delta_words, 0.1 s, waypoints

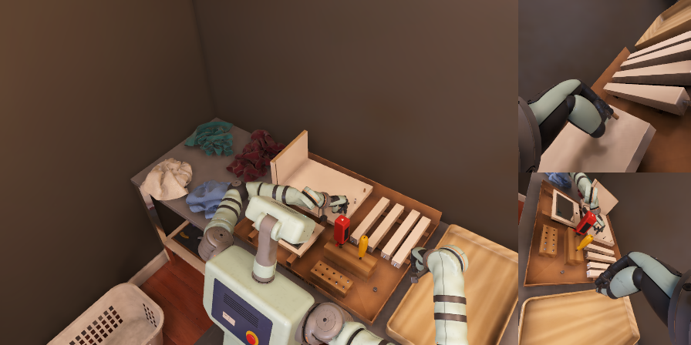R 362 1071 664, 2 100 -1, -11 1 99, 0, tips 9 34 104, 18 42 105, 4 43 105. L 226 1278 1076, 33 94 6, -86 32 -41, 0, tips 18 -37 67, 15 -40 105, 5 -37 62. Base. Camera 1373, -6 69 72, 100 9 0

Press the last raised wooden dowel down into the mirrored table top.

R left 4 up 4 away 14 ccw 3 tipright 2 open 15t499487501i500514501m500513501 L right 1 down 4 away 1 tipaway 0t500500500i500502499m500500500 B500499500
